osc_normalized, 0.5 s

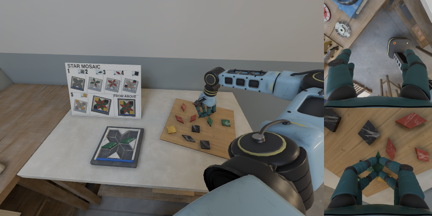R 344 -535 936, 0 -1 -100, 100 -7 0, 3, tips 19 -9 129, 19 10 129, -19 9 130, -19 -9 130. L 353 440 1159, 0 0 -100, 0 -100 0, 112, tips 19 66 131, 19 -66 131, -19 -66 131, -19 66 131. Base. Head -40 44. Camera 115 -53 1442, 55 -46 -70, -64 -77 0

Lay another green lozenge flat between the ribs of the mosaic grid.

[0.185, 0.699, 0.001, -0.005, -0.001, 0.514, 1.00, 0.000, 0.000, 0.000, 0.000, 0.000, 0.000, 0.000, 0.000, 0.000, 0.000, 0.000, 0.000, 0.000, 0.000, 0.000, 0.000, 0.000, 0.000, -1.00, 0.000, 0.000, 0.000, 0.000, 0.000, 0.000, 0.000, 0.000, 0.000, 0.000, 0.000, 0.000, 0.000, 0.000, 0.000, 0.000, 0.000]
